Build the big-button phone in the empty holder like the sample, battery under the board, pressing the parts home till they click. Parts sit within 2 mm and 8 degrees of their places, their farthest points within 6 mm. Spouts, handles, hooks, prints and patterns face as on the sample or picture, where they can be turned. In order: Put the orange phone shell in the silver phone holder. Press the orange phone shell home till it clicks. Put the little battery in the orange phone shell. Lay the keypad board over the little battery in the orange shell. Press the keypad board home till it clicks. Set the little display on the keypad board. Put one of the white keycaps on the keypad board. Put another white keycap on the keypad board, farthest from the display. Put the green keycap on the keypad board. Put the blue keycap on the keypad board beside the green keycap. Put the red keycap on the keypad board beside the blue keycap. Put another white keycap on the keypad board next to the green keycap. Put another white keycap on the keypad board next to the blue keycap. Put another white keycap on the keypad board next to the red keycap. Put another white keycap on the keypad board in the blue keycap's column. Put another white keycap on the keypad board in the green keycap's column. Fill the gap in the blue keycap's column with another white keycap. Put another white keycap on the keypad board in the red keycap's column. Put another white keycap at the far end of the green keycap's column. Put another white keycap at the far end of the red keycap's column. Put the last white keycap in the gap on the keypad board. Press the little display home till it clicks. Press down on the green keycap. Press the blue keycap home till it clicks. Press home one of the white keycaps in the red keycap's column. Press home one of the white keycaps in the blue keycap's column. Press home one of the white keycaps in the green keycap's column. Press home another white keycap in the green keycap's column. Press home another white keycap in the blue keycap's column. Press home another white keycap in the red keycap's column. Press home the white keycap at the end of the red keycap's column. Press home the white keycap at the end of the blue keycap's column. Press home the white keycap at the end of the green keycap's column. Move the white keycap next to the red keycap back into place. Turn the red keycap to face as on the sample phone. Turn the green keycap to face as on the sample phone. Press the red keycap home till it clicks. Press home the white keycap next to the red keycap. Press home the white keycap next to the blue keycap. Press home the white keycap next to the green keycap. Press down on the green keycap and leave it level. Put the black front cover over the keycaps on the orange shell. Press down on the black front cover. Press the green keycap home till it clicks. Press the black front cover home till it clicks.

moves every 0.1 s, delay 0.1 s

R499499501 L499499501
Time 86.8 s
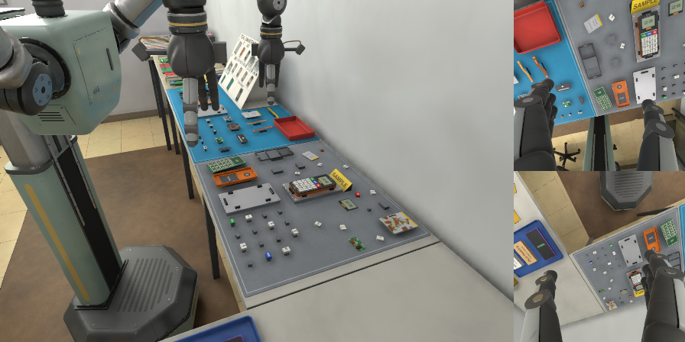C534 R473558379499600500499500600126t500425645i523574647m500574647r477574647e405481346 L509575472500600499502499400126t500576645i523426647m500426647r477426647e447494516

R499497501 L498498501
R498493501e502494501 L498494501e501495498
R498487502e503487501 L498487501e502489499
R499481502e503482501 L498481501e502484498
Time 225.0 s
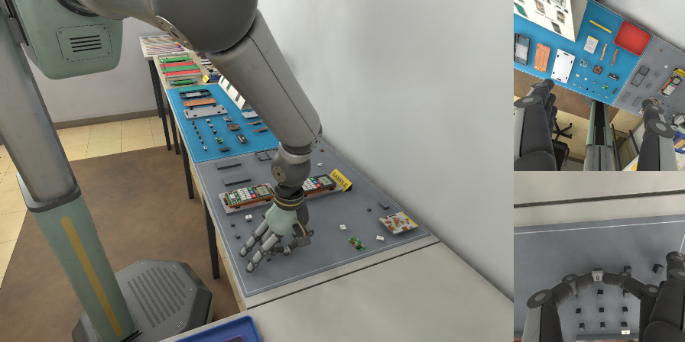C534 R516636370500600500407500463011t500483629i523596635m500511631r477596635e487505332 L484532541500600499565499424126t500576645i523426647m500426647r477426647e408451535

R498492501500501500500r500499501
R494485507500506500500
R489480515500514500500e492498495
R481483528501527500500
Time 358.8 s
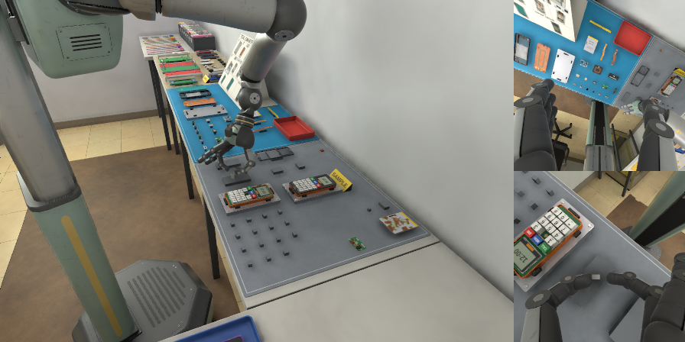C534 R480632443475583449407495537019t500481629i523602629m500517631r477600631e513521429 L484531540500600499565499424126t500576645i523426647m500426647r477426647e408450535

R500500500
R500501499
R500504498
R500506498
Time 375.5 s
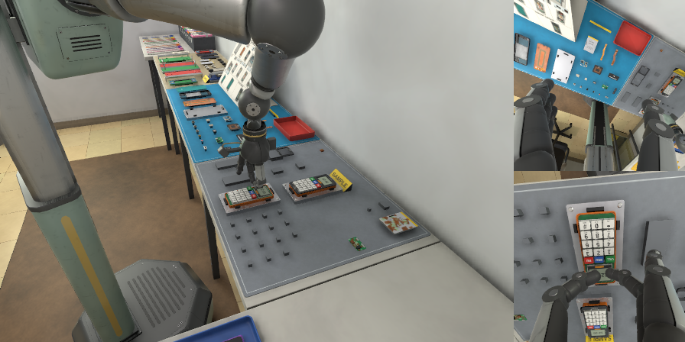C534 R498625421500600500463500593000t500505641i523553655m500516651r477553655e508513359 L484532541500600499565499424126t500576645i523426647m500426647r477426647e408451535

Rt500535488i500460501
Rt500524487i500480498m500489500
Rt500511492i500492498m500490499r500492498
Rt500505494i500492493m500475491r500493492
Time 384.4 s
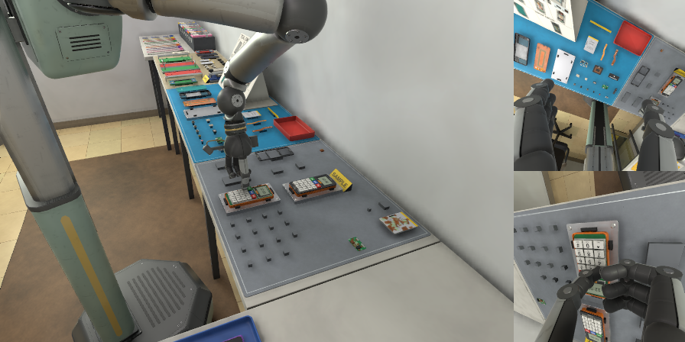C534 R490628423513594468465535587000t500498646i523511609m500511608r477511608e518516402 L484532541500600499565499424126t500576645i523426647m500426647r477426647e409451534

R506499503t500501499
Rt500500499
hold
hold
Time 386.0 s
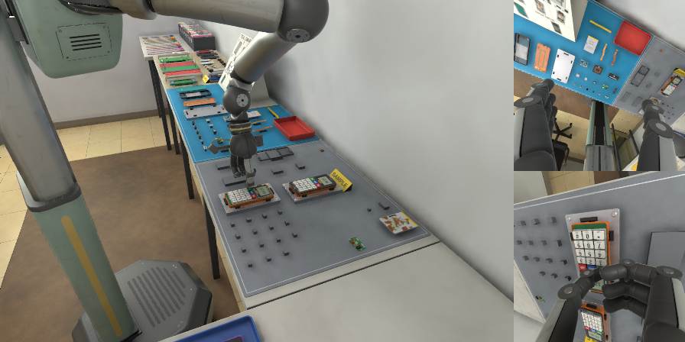C534 R494628424513594468465535587000t500500644i523511609m500511608r477511608e518516401 L484531541500600499565499424126t500576645i523426647m500426647r477426647e408450535

R499516499t500500501
R499516499t500501502
Rt500501502
Rt500501503
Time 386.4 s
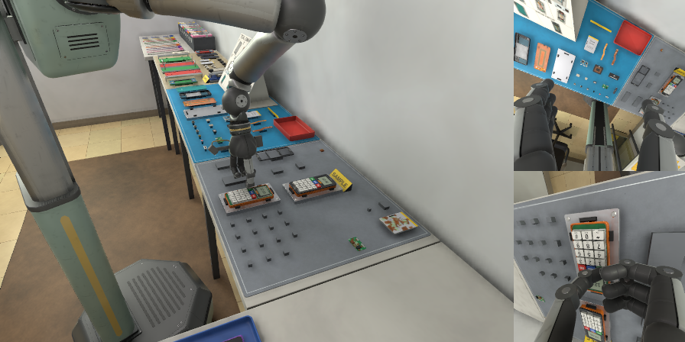C534 R494629424514594467465535587000t500499643i523511609m500511608r477511608e518517402 L483531541500600499565499424126t500576645i523426647m500426647r477426647e409451535

R499513499
R498505499e500500501
R499496500502500501500t500501503e501493498
R501493504506500503500t500502502e501490484
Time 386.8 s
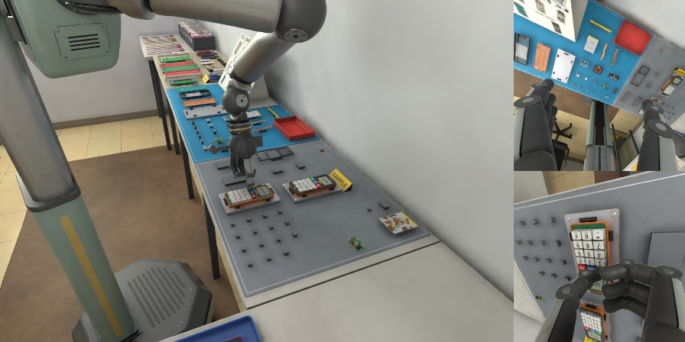C534 R493628425513594468465535587000t500499644i523511609m500511608r477511608e518516402 L483532541500600499565499424126t500576645i523426647m500426647r477426647e409451535

R503491510511500504500e500490468
R504491514515500505500t500501500e498489459
R505494515516500506500t500500499e495492457
R506496516515500506500
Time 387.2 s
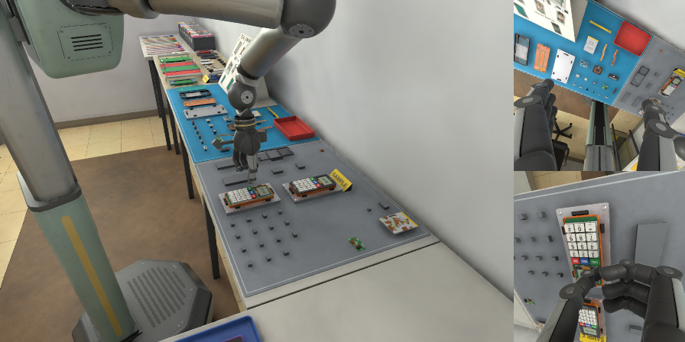C534 R495626429507598481464520591000t500500646i523511609m500511608r477511608e519512390 L484531541500600499565499424126t500576645i523426647m500426647r477426647e408450535

R506498513513500505500
R503499508508500502500
hold
hold
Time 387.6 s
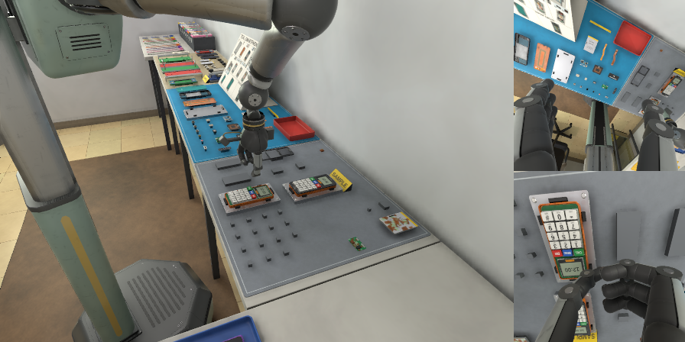C534 R497625434500600499463501593000t500500645i523511609m500511608r477511608e516510376 L484531540500600499565499424126t500576645i523426647m500426647r477426647e408450535

R498500500
hold
hold
Rt500496501i500501503m500501504r500501504
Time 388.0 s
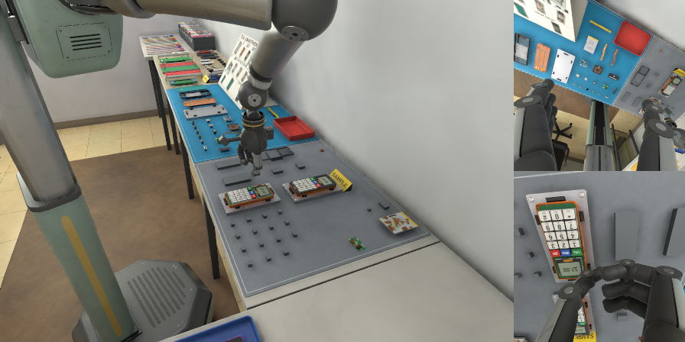C534 R497625435500600500463500593000t500500645i523511609m500511608r477511608e516511376 L484531541500600499565499424126t500576645i523426647m500426647r477426647e408450535

Rt500478506i500510520m500509521r500509521
Rt500451507i500534537m500533537r500533537
Rt500436501i500550533m500549533r500550533
Rt500443493i500551515m500551515r500551515
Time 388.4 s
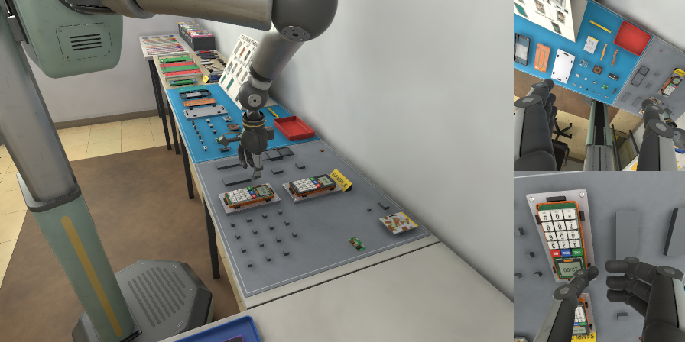C534 R497625435500600500463500593023t500481651i523522631m500522631r477522632e516511376 L484531541500600499565499424126t500576645i523426647m500426647r477426647e408450535

Rt500464492m500532502
Rt500482494i500515498m500515498r500515498
R499499500r500505499
hold
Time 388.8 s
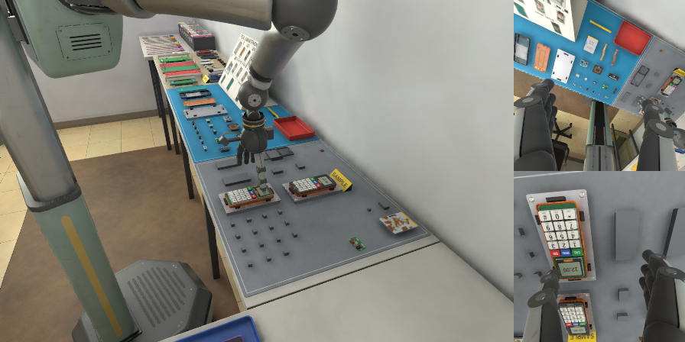C534 R497625435500600500463500593126t500427646i523572647m500573647r477572647e516511376 L484531541500600499565499424126t500576645i523426647m500426647r477426647e408450535

R499499495
R499499487t500499499
R500499475
R501499464e484501459
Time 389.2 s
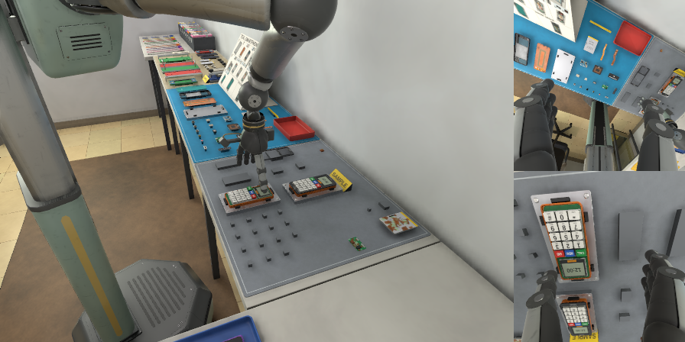C534 R497625432500600500463500593126t500425645i523574646m500573647r477574647e515510373 L484532541500600499565499424126t500576645i523426647m500426647r477426647e408450535

R501499460e479503456
R501499463e480499462
R500501473
R500506483
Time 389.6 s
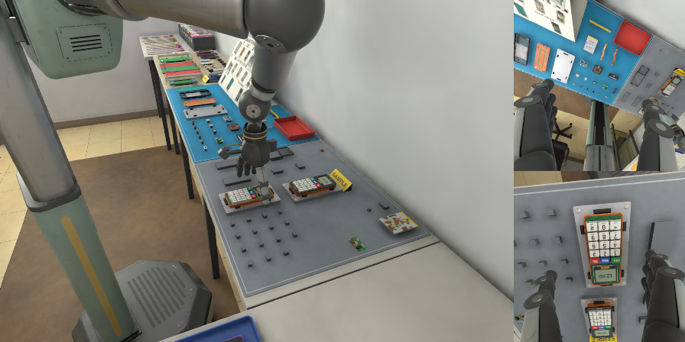C534 R498625416500600500463500593126t500425645i523574646m500574647r477574647e506510355 L484531540500600499565499424126t500576645i523426647m500426647r477426647e408451535

R499510491
R499510497
R499507499
R499505499
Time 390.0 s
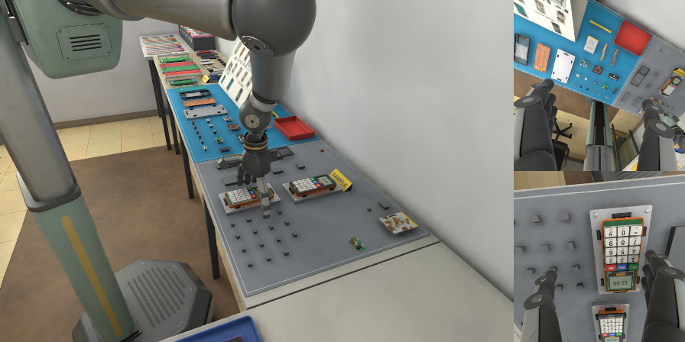C534 R499629411500600500463500593126t500425645i523574646m500574647r477574647e504511352 L484532541500600499565499424126t500576645i523426647m500426647r477426647e408451535

R499502498
R500500498
R500499498
R500499498
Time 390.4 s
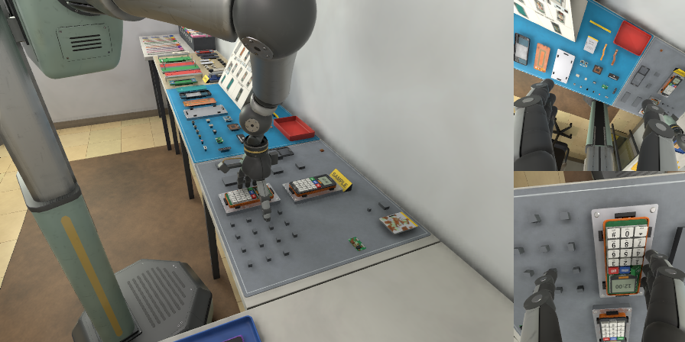C534 R499630410500600500463500593126t500425645i523574646m500574647r477574647e504511352 L484531540500600499565499424126t500576645i523426647m500426647r477426647e408451535

R499499498
hold
R499499500
R498498502
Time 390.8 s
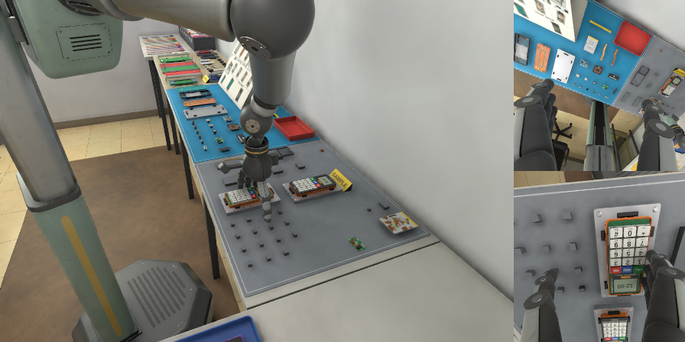C534 R499630410500600500463500593126t500425645i523575646m500575646r477574647e504511351 L484532541500600499565499424126t500576645i523426647m500426647r477426647e408451535

R498494503i500498501
R497490503
R500488509i500499500
R505488520
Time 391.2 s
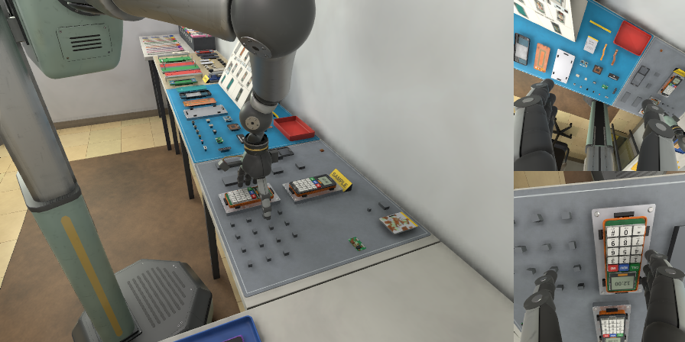C534 R499628411500600500463500593126t500425645i523574647m500574646r477574647e504511351 L484532541500600499565499424126t500576645i523426647m500426647r477426647e408451535

R508491528i500501500
R510495531i500501500
R508498524
R502499510
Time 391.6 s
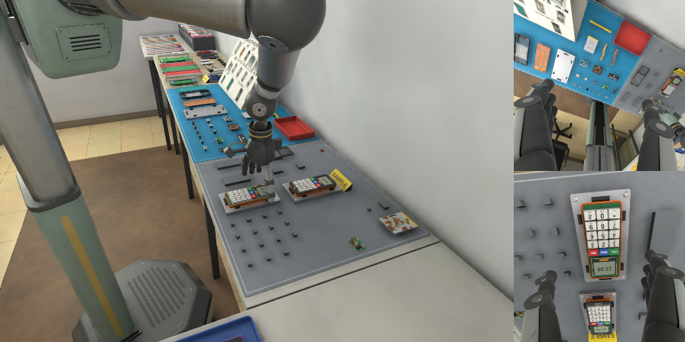C534 R503625421500600500463500593126t500425645i523574647m500574646r477574647e509511360 L484532541500600499565499424126t500576645i523426647m500426647r477426647e408451535

R499499501
hold
hold
R499499503t500504500i500496500m500496500r500497500e503498507
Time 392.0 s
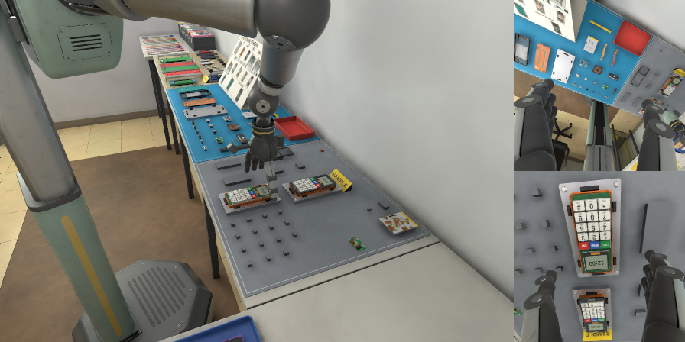C534 R504625424500600500463500593126t500425645i523574647m500574646r477574647e510511362 L484531540500600499565499424126t500576645i523426647m500426647r477426647e408450535

R500500507t500507500i500493500m500492500r500493500
R501500516t500510500i500491500m500490500r500491500
R503499524t500510500i500490500m500490500r500490500
R504498532t500509500i500490500m500490500r500490500
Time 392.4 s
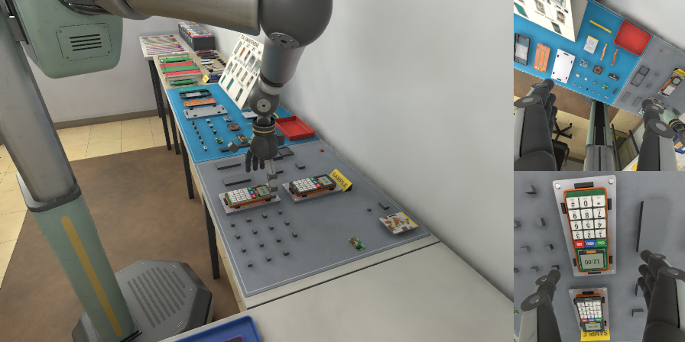C534 R504625427500600500463500593117t500432645i523567647m500566647r477567647e512511366 L484532541500600499565499424126t500576645i523426647m500426647r477426647e408451535

R504499536t500507500i500489500m500490500r500489500
R505499538t500506500i500489500m500489500r500489500
R506499537t500506500i500489500m500489500r500489500e508502539
R505498538t500507500i500491500m500495500r500490500e507499538
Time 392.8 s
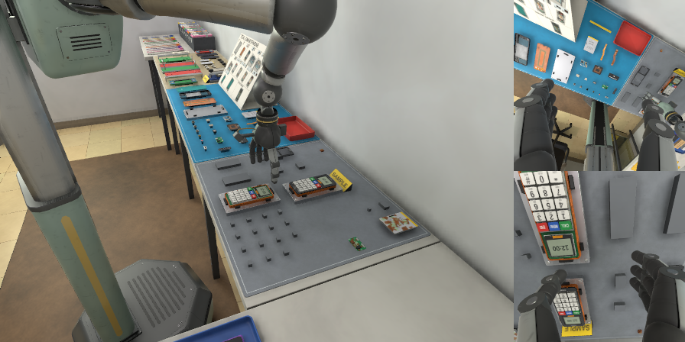C534 R507625445500600500463501593092t500442646i523552647m500552647r477552647e518513385 L484532541500600499565499424126t500576645i523426647m500426647r477426647e408450535

R505498538t500508500i500496500m500495500r500496500
R505499538t500509499i500497500m500496500r500497500
R505499538t500501500i500500499m500499500r500499500
R505499537500499500500t500509500i500492500m500493500r500492500
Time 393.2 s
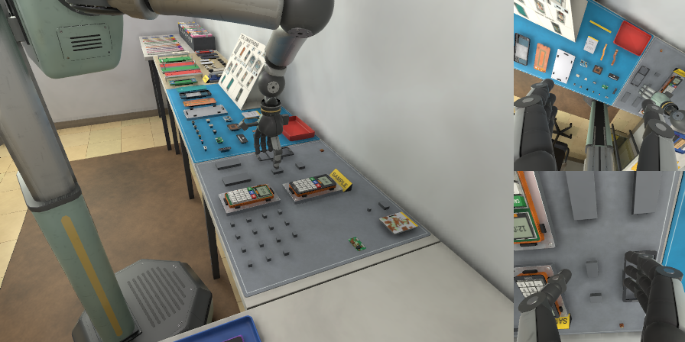C534 R510625459500600500463501593080t500449646i523546647m500546647r477546647e519513398 L484531541500600499565499424126t500576645i523426647m500426647r477426647e408450535

R505500537t500500499i500499500m500499500r500499500
R505505533501500500500t500503500
R504510528t500507500i500498500m500497500r500498500
R502511518t500502500i500501500m500501500r500501500
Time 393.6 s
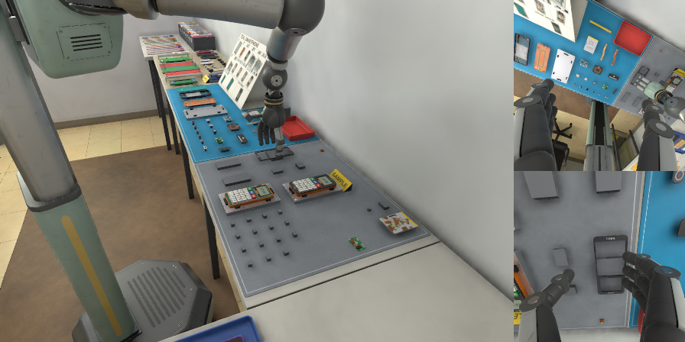C534 R512626475500600500463500593074t500452645i523543647m500543647r477543647e518515412 L484532541500600499565499424126t500576645i523426647m500426647r477426647e408450535

R500508508m500501500
R499504502
hold
hold
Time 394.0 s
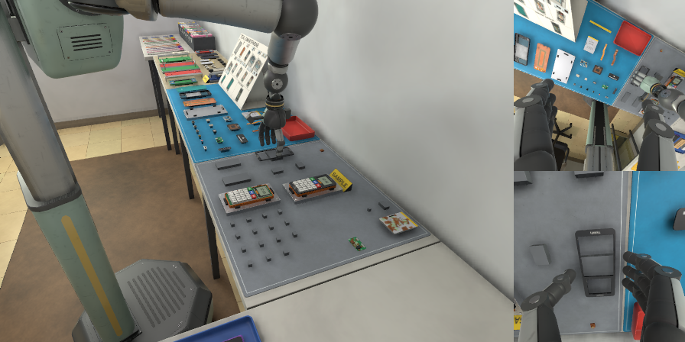C534 R513630481500600500463500593071t500455645i523543647m500543647r477543647e516518418 L484532541500600499565499424126t500576645i523426647m500426647r477426647e408450535

hold
R501505500
R502511500500501500500e498503508
R501511500e498503508
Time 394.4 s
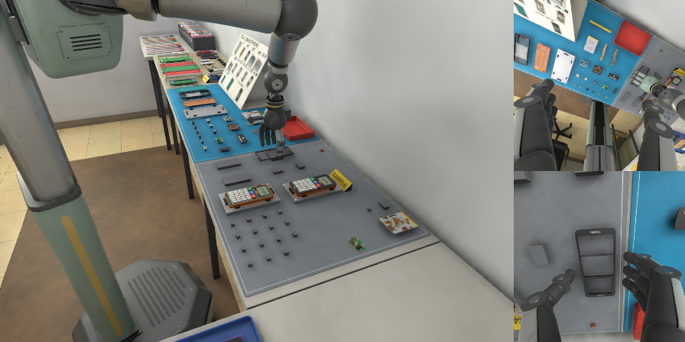C534 R514631481500600500463500593072t500454645i523544647m500544647r477543647e516519418 L484531541500600499565499424126t500576645i523426647m500426647r477426647e408450535

R500506500e498505505
R498503500
hold
hold
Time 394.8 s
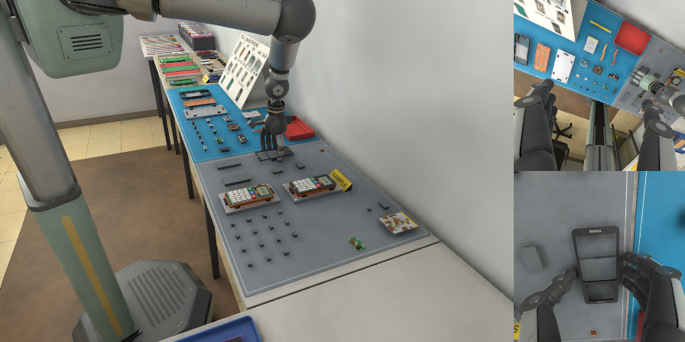C534 R514635481500600500464500593072t500454645i523544647m500544647r477543647e516520419 L484531541500600499565499424126t500576645i523426647m500426647r477426647e408450535

hold
Rt500503500i500497500m500497500r500497500
R499499499t500505500i500495500m500495500r500495500
hold
Rt500505500i500495500m500495500r500495500
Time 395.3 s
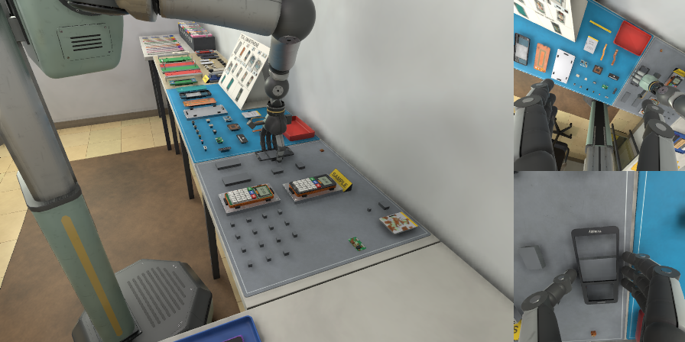C534 R514635481500600500464500593066t500457645i523540647m500541647r477540647e516520419 L484532541500600499565499424126t500576645i523426647m500426647r477426647e408450535

Rt500505500i500495500m500495500r500495500
Rt500505500i500495500m500495500r500495500
Rt500505500i500495500m500495500r500495500
Rt500501500i500499500m500499500r500499500
Rt500504499i500499499m500499499r500498499
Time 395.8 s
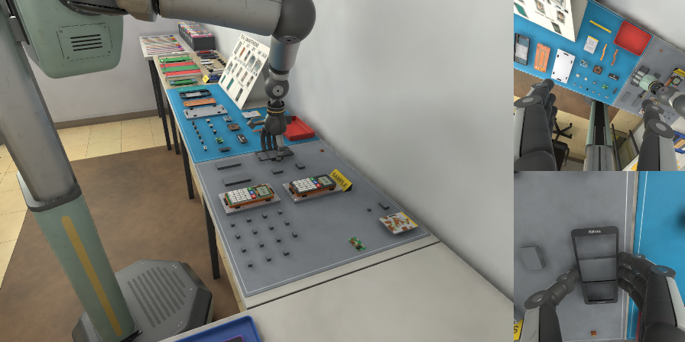C534 R514635481500600500464500593058t500460645i523536647m500536647r477535647e516520419 L484532541500600499565499424126t500576645i523426647m500426647r477426647e408450535

Rt500505499i500498499
Rm500498499
Rm500497500r500497500
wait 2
R499496500
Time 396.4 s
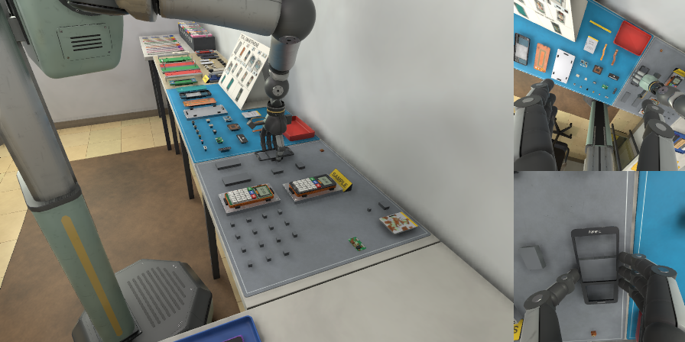C534 R514635481500600500464500593057t500461645i523536646m500536646r477535647e516520419 L484532541500600499565499424126t500576645i523426647m500426647r477426647e408450535

R498492499
R496486494
R494481486
R490483471
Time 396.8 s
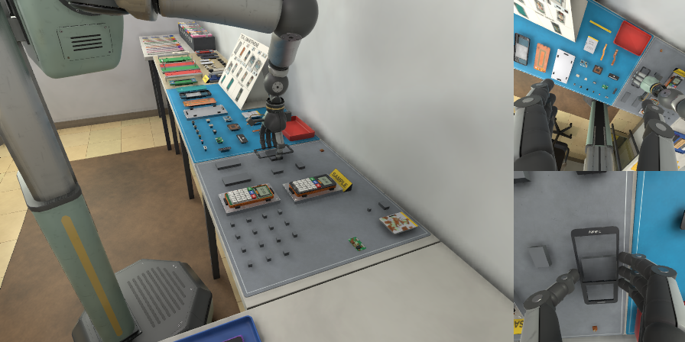C534 R513631479500600500464500593057t500461645i523536646m500535646r477535647e516518417 L484532541500600499565499424126t500576645i523426647m500426647r477426647e408450535

R484489456
R481495447
R479498441e500494452
R478499439499500500500
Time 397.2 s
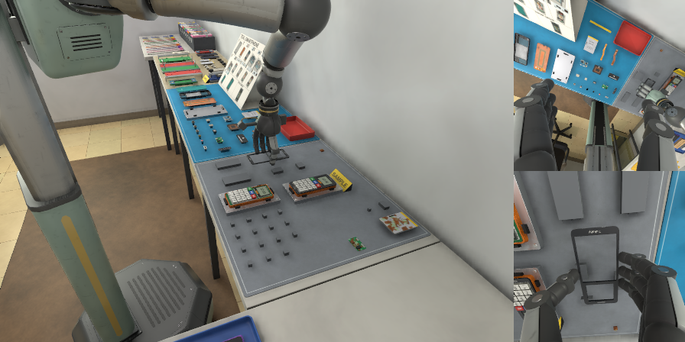C534 R507627459500600501464500593057t500461645i523536646m500535646r477535647e519515400 L484531541500600499565499424126t500576645i523426647m500426647r477426647e408450535

R479499440
R478500439
R479500443
R482503453
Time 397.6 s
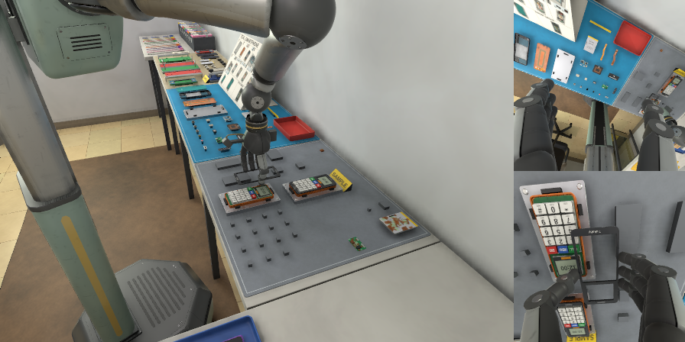C534 R498627432500600500464500593057t500461645i523536646m500535646r477535647e515513375 L484532541500600499565499424126t500576645i523426647m500426647r477426647e408451535

R487506465
R493506481
R496505492
R498503498
